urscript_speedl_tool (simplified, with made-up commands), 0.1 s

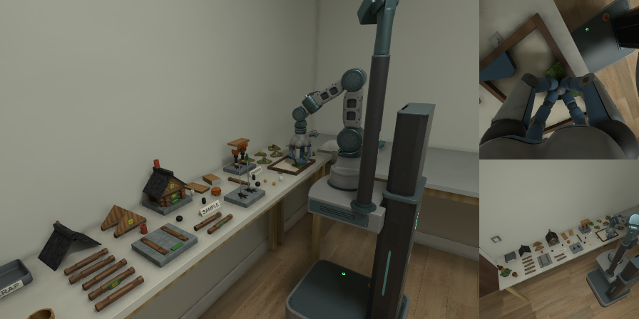R 302 528 1405, 2 100 2, -43 3 -90, 17, tips 0 -16 157, 17 0 157, 0 20 157, -15 0 157. Base. Camera 562, -1 34 94, 100 4 0

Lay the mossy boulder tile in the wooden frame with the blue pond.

speedl(in_tool([0.000, 0.000, 0.000, 0.00, 0.00, 0.00]), a=5)
rq_move(222)
set_thumb([0.000, -0.023, 0.000])
set_index([0.022, 0.000, 0.001])
set_middle([0.000, 0.024, 0.002])
set_ring([-0.023, 0.000, 0.001])
set_base([0.000, 0.000, 0.00])
